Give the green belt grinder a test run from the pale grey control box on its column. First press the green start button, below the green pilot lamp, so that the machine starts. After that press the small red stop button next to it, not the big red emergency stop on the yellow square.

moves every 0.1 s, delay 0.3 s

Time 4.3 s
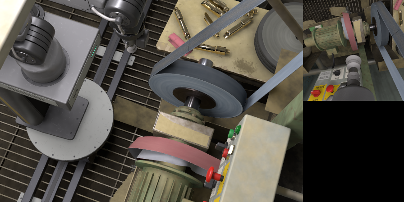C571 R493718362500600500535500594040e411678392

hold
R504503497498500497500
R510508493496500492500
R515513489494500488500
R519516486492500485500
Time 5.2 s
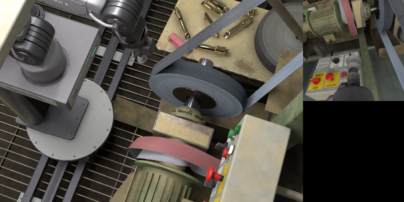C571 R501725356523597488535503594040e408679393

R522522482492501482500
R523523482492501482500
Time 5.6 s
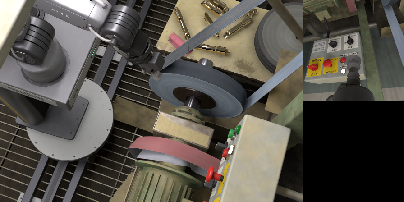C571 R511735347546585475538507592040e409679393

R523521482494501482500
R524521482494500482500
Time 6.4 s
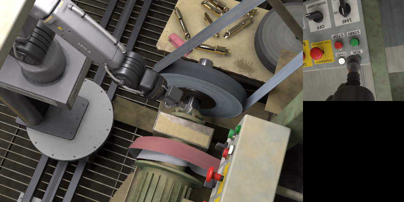C571 R532753331582542462541504591040e430679385

R522509488495496482500
R521506492495495484500
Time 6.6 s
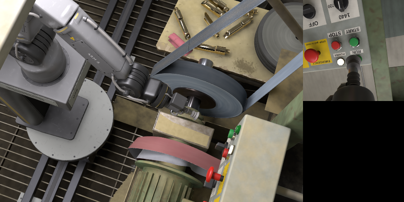C571 R537756328587530462540502592040e439682380

R517503493496496487500
R512501495497498491500
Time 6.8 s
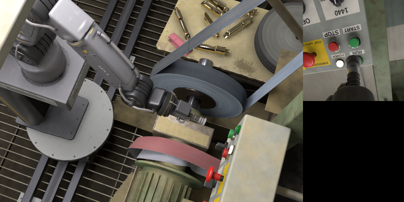C571 R541758326591519463538501593040e443684377

R506500498498499495500
hold
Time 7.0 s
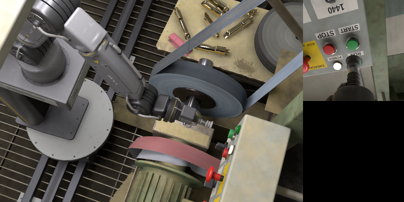C571 R546759323594505466534500594040e453689372

R500500500500500499500
R500500500
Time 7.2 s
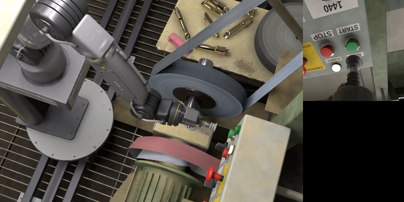C571 R548759323594501467533500594040e455691370

hold
R504501498
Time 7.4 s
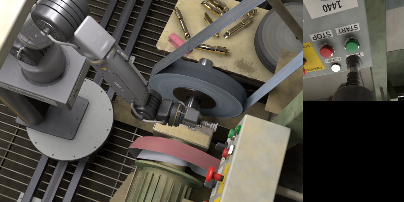C571 R548759323594500467533500594040e456691370

R511502495500501500500
R515504494
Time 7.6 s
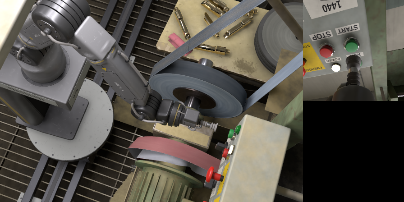C571 R548759323594500467533500594040e456691370

R516503494
R516502494
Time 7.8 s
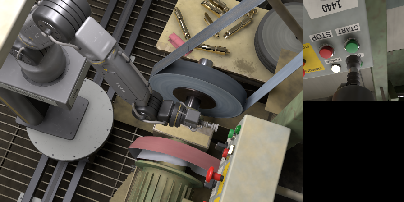C571 R550759322594500466534500594040e457692370

R515500495
R513500496
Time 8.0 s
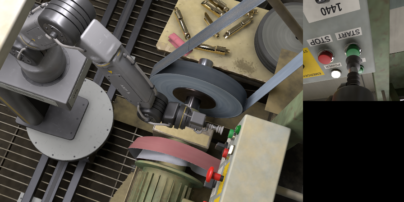C571 R553760320594500466534500594040e460694369

R511499496
R510499497
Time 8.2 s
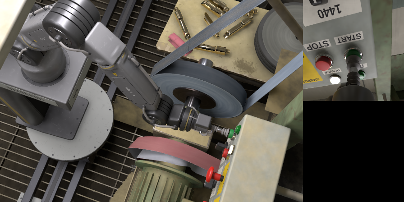C571 R557760319594500466534500594040e461695368

R508499497
hold
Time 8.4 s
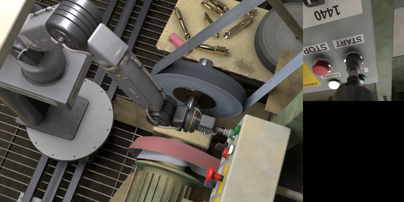C571 R559760318594500466534500594040e463696367

hold
hold
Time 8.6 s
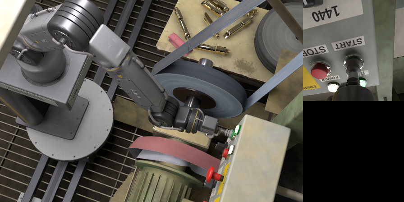C571 R559760318594500466534500594040e463697367

R495499501
R485499504
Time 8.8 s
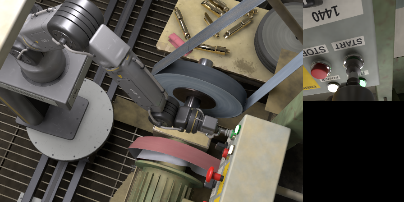C571 R559760318594500466534500594040e463697367

R479499500
R478500492
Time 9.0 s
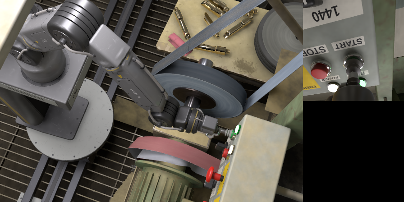C571 R559760318594500466534500594040e463697367

R482500482
R489500474
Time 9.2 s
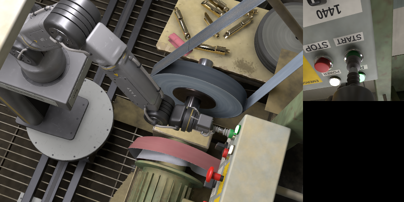C571 R554760319594500466534500594040e460694368

R499501475
R507500480
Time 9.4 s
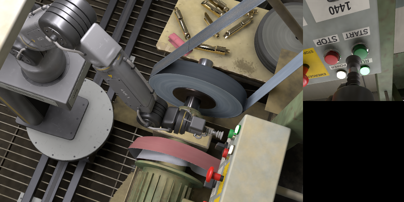C571 R549760315594500466534500594040e458694367

R512500488
R513500493
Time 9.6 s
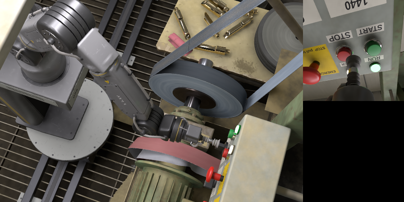C571 R548760310594500466534500594040e458694365

R512500496
R510499497
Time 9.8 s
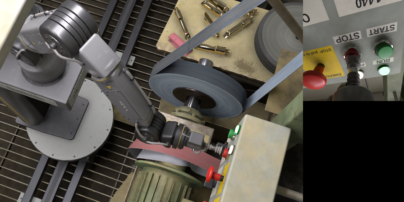C571 R551760306594500466534500594040e460696362

R508500497
R507500498
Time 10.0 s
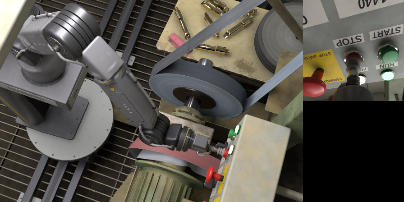C571 R554760305594500466534500594040e461698362

hold
hold
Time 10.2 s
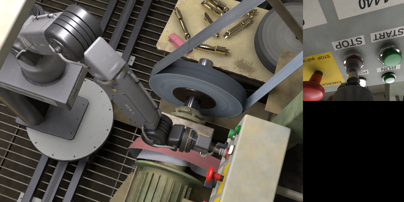C571 R555760305594500466534500594040e462698362

R495499502
R482499506
